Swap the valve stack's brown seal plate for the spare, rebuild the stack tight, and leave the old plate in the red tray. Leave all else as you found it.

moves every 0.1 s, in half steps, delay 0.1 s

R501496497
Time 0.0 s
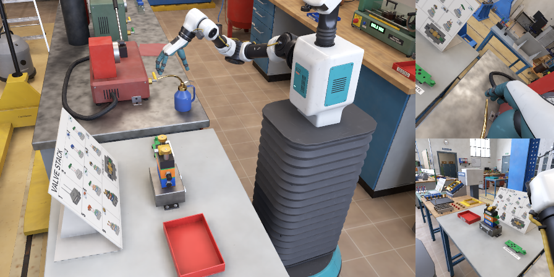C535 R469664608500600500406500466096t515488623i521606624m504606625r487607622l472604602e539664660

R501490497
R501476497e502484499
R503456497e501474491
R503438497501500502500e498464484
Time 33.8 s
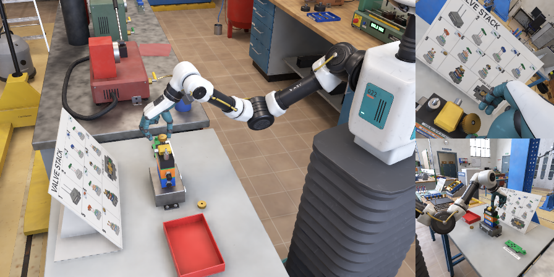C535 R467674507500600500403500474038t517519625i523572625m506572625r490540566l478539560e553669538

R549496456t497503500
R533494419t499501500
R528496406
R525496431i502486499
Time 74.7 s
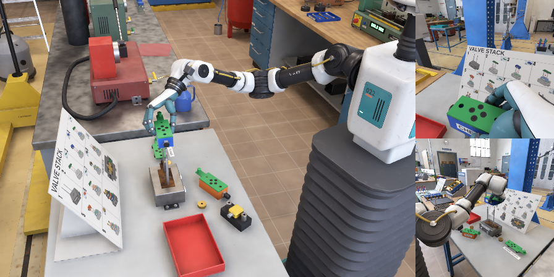C535 R469664495515577439407490464039t516519624i518574625m504572625r487570621l472568609e556656562

R505494509500494500500t503552475l500501500
R511494517500486500500
R515494533500476500500
R520494542500468500500t503552475l501499500
R522494552498464501500
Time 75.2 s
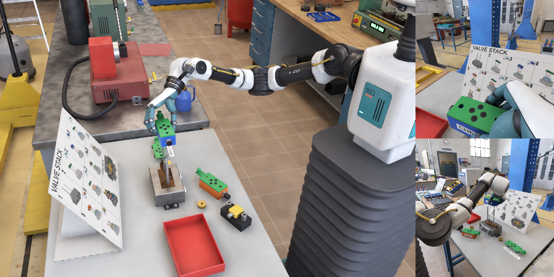C535 R471664499522577441411490455039t515519624i518574625m504572625r487570622l472569609e555651566

R524496553498462501500
R527502554498460501500
R531510554500460500500i503468489l500498500
R540536555500468500500
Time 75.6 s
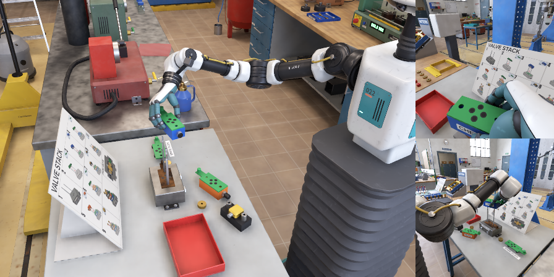C535 R475665509535577447425489434039t515519624i518574625m504572625r487570622l472569609e553647566

R550562558500478500500
R556582558500488500500i498471491l499498499
R558588557500492500500
R557590555500492500500
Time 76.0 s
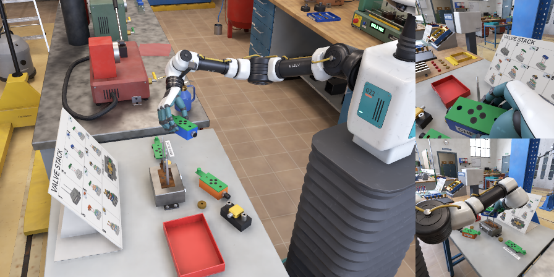C535 R484678520542577452435489425039t514518624i523573625m505572625r487571622l473570609e559645574

R556592552502492499500
R552598547502492499500
R545600539501492497500
R529602525
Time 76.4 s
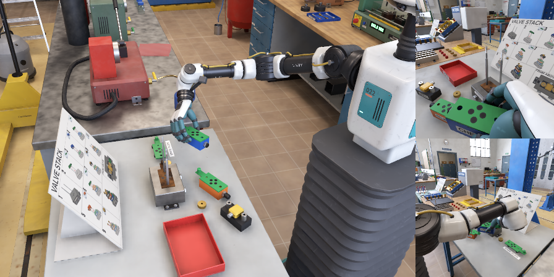C535 R494697530544577455439489422039t514518624i522573625m504572625r487571622l472570609e564647576

R517598511500498500500
R507580502
R504558499
R502536499t506553475m500485496l499497500
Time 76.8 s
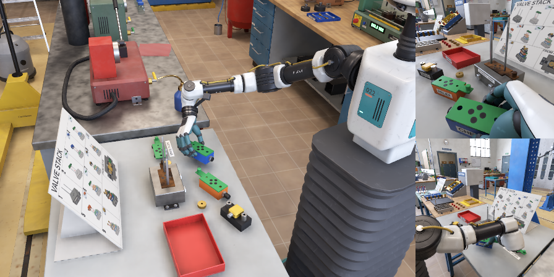C535 R497715532546577455440489421039t514518624i522573626m504572625r487571622l472570609e563657569

R502526499
R502512499
R504502499
hold
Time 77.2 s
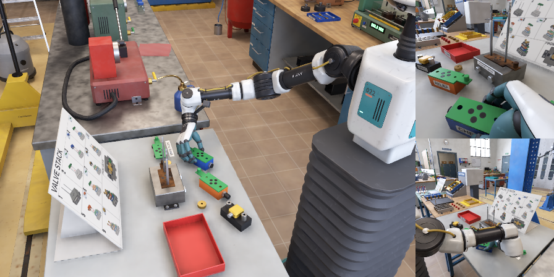C535 R496719532545577455440489421039t515518624i522573626m504572625r488570621l472569609e562659566

hold
R504502499t503542485i499477494m500489497r500494499l500499500
Rt500515497i500492499m500496499r500498500
Rt500499500i500501500m500501500r500501500l500501500
Rt500497500i500503500m500503500r500504500l500504500
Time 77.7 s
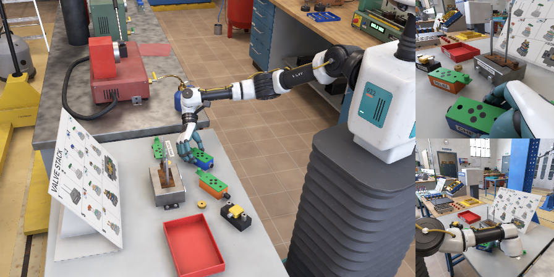C535 R496719532545577455440489421041t515517624i522574626m504572625r488570621l472569609e562659566

Rt499496499i500505500m500505500r500506500l500506500
Rt500485499i500516500m500517500r500514501l498520500
Rt500486499i499516499m500514500r499522500l499522498
Rt500492500i499508499m500509500r499523500l499518497
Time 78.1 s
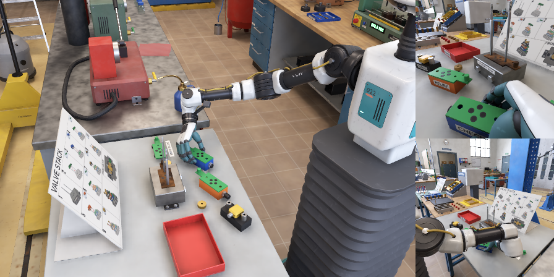C535 R496720533545577455440489421061t515508624i522585626m504583626r488578621l471583610e562659565

Rt500501501i499499500r499518499l502505499
R504498499i500497500m500499500l501498501
R502494499r500497500l501496502
R494482507r500490501
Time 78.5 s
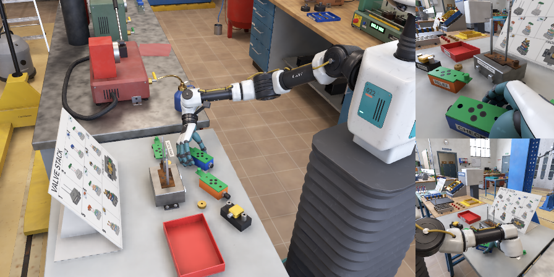C535 R497720532545577455440489421068t515505625i521588625m504588625r487599621l472592608e562659565

R485464516t500501500r500490501
R474446527r500494501
R468436529r500497500
R465434515504506500500
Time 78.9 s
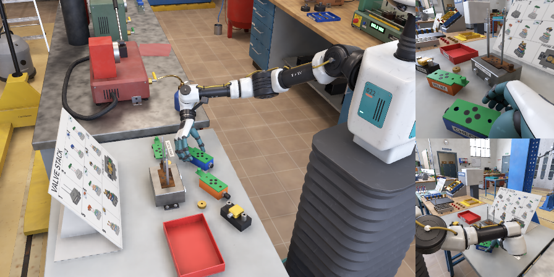C535 R493714536545577455440489421066t515506625i521588625m504587625r487589622l473590609e557655565

R467440498510514503500
R471446479517524506500
R476454464520530507500
R480458452520534507500
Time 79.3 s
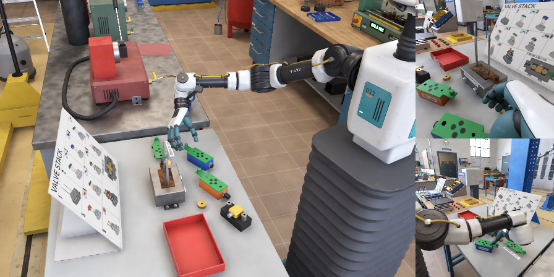C535 R486704536539581457432494427066t515506625i521588625m504587625r487588622l473590609e561650572

R479462446520536507500
R476466447523536509500
R471468445523534509500
R462472440521534509500
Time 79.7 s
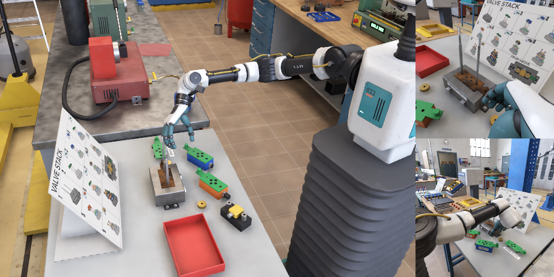C535 R481698527526589462418499443066t515506625i521588625m504587625r487588622l472590609e565647578

R453474432519534510500
R447480433519534510500
R445484435521532509500
R455490449517526506500
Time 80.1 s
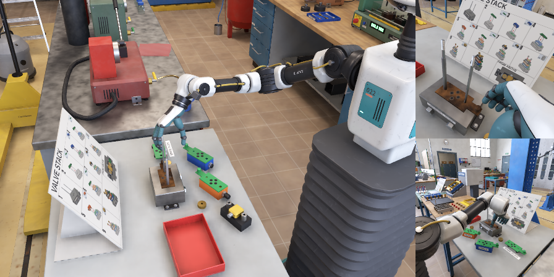C535 R471694515513594469407500462066t515506625i521588625m504587625r487588622l472590609e562662563

R468492461512520504500
R484496480
R496496491
R502496499503500501500
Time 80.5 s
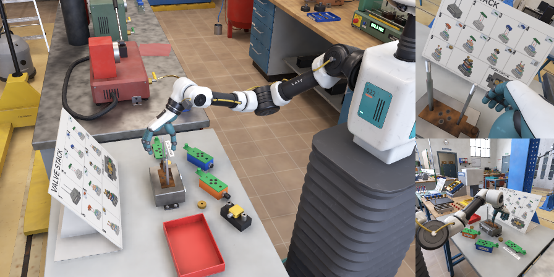C535 R465693509507596474404500473066t515506625i521588625m504587625r487588622l472590609e559668552

hold
hold
hold
Rt500499500m500499500
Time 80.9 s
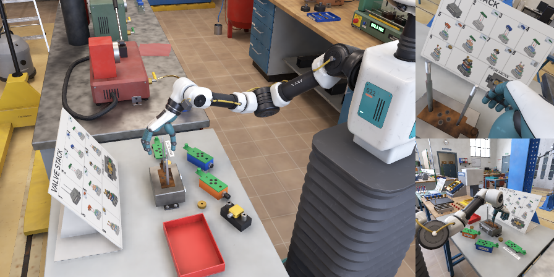C535 R465693509507597475404500473066t515506625i521588625m504587625r487588622l472590609e559668551

Rt500495500i498505501m500487496r500493499l500498501
Rt500489500i496512500m501466480r500473490l502481502
Rt500485499i495516499m502460462r502455467l505458489
Rt500486498i496512498m502471458r503461452l506451465
Rr502479460l504470452
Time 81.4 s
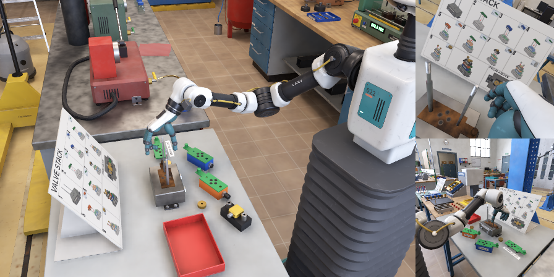C535 R465693509507597475404500473067t515494624i517602625m505549598r488551602l476558606e559668551

Ri499502499m501497488l502490464
Rm500499494l500500485
Rm500500495r500500498l501500497
Rr500500498l500500498
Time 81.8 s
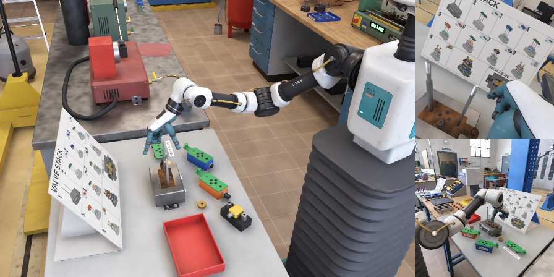C535 R465693509507597475404500473070t515488623i515603625m506543577r490539571l479538563e559668551

hold
Rr500500498l500500498
Rr500500498l500500498
hold
Rr500500498
Rr500501499
hold
Rr500501499
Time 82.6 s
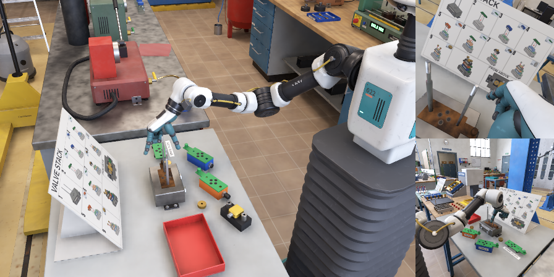C535 R465693509507597475404500473070t515488623i515602625m506544574r490540567l478539560e559668551

R504504494t500516501i499488500
R507514485t500517500
R511530472t500515498i500489500
R511542468t500509492i500491488
R512550470i500495493
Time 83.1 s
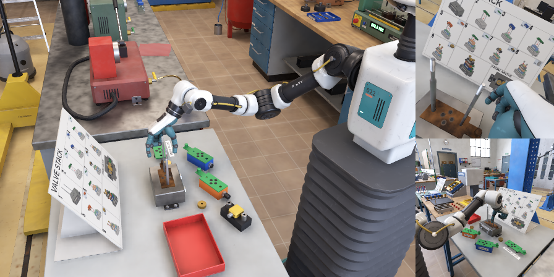C535 R466697506507597475404500473047t515505623i515590625m506544574r490540566l478539560e561672547

R509552477i500497492
R507546485t500504493i500498494
R505538490t500505498i501496499l500501499
R505528490t500502496i500498496
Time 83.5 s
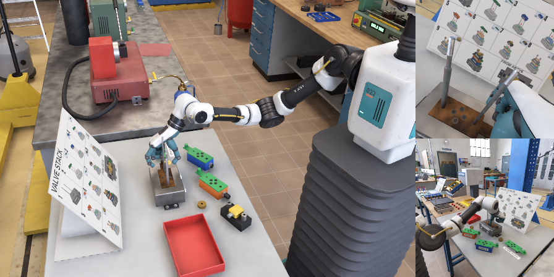C535 R467707502507597475404500473037t515511614i515582614m506544574r490540566l478539560e563676543

R505524492t500504499i501496500
R504518494t501509498i501491498m500500497r500500497l501500498
Rt500502500i500498500m500499500r501500500l501500500
Rt500497499i500504499m500500501r500500501
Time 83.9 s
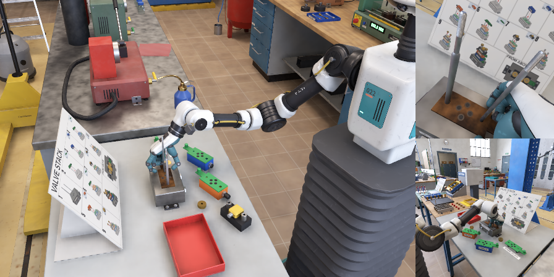C535 R467711501507597475404500473028t516517612i516576613m506544573r490540565l479539558e564677541

Rt499494499i499506499
Rt499493499l500500501
R504500499i500502499
R504498499i500502500
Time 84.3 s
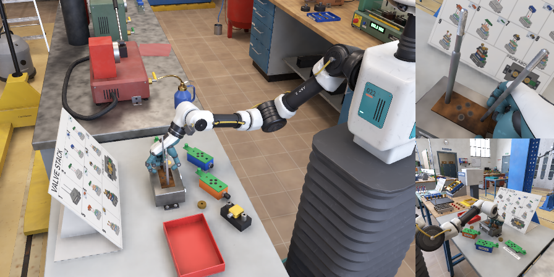C535 R467711501507597475404500473035t515512610i515580612m506544574r490540566l479539559e564677541

Rt499498500
hold
Ri500499500
Rt499499501
Rt501506497i501495496
R502502499500502500500
R502504499t501506496i501496496
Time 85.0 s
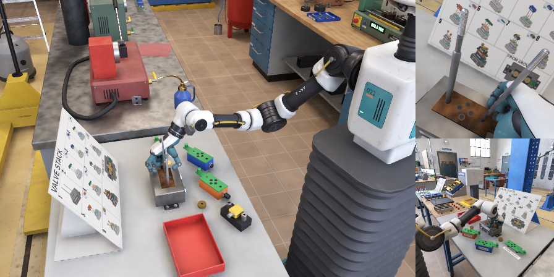C535 R467712501507597475404500473031t516515608i516577609m506544574r490540566l479539560e564677541

R502504499t501504498i500497499
R504506500t501505499i501495500
Rt500501500i500495500
R504508499i501495500
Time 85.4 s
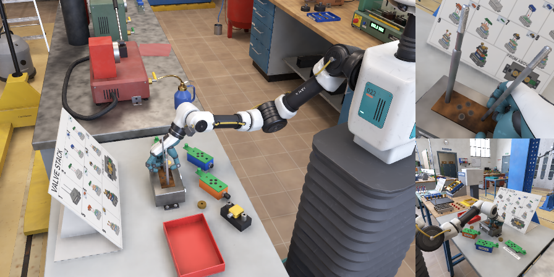C535 R467712501506597475404500473026t516517607i517573608m506544574r490540566l479539560e564678541

Rt500502499i500498499
R504506499t500507499i501494498m500500498r500500499l500500498
R504498500t501512497i502490496m500500497r500500497
R504486500t501514496i502488495r500500497l501500497
R502472499i502487495m500500497r500500497
R502456499t500511497i501488496m500500497r500500497l501501498
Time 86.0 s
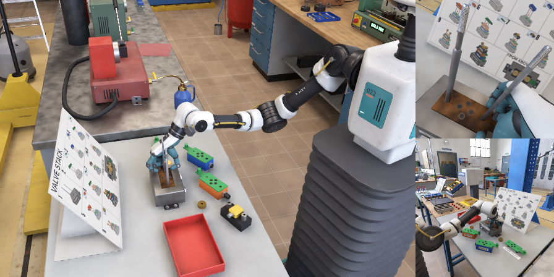C535 R468712501507597475404500473025t517519607i517574608m506544572r490541563l479539557e564677541

R501434497t500509497i501489496m500500497l501500498
R504420499t500511496i501488495m500500497r500500497l500500498
R502410499t501512496i502487495m500500497l500500498
R502410499t501513496m500500497r500501497l500500498
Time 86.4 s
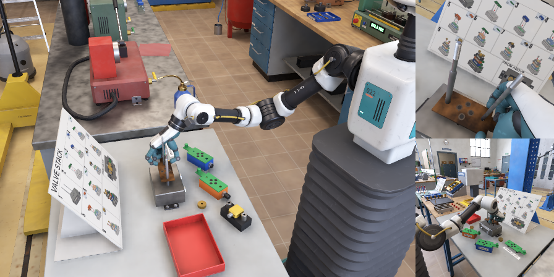C535 R468700501507597475404500473025t516519608i516574608m506544568r490541560l479540555e561674544

R502408499m500500497l500501498
R502408499m500500497r500501498l500501498
R502408499t501511496i502488495r500501498
R502412499t501512496i502487495m500501498l500501499
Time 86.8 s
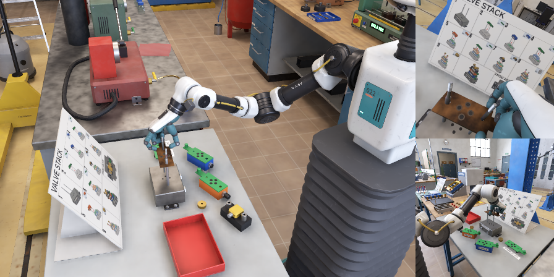C535 R467684501507597475404500473025t516518608i517574608m506544564r490542557l478541552e556669546

R504426500t501513496r500501499l500501499
R504442500t499509497i501490497r499501499
R504464499t500510496i502489496
Rt500512496i502488495
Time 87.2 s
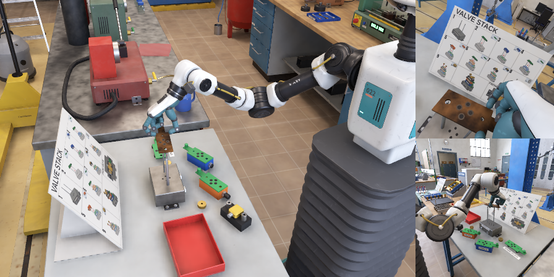C535 R468671501507597475404500474026t517518608i516574608m506545563r490543556l478542551e552665546

Rt500513496i502487495
hold
hold
R506496483498496501500
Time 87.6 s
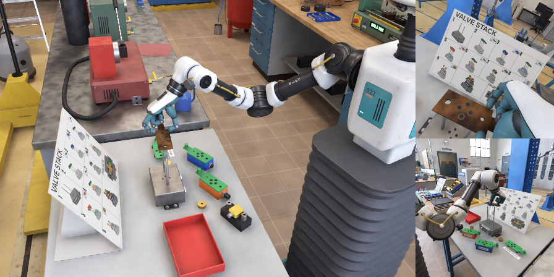C535 R468671501507597475404500474026t517519608i517574608m506545563r489543556l478542551e552665546

R509494462497490499500
R517494432497484499500
R521494409497478497500
R527498391497474497500
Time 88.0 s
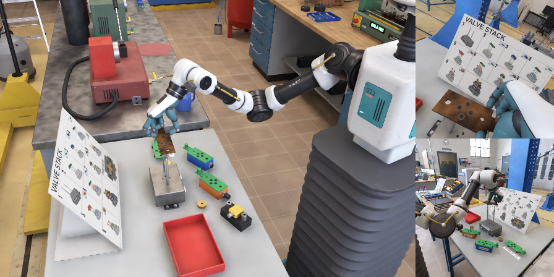C535 R470670491510596474406500465026t517519608i517574608m506545563r489543556l478542551e551667536

R530502386495472498500
R534514387495472498500
R536526392495474498500
R538538396497482499500
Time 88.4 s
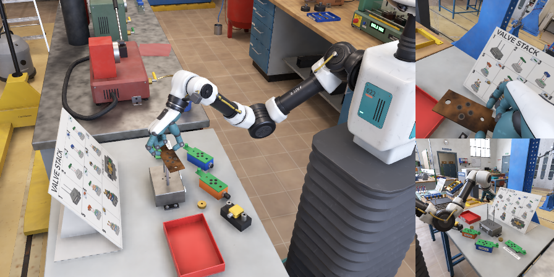C535 R475673470517595474414501449026t517519608i517574608m506545563r489543556l478542551e551671517

R540550402
R542560409
R543568415
R544574419
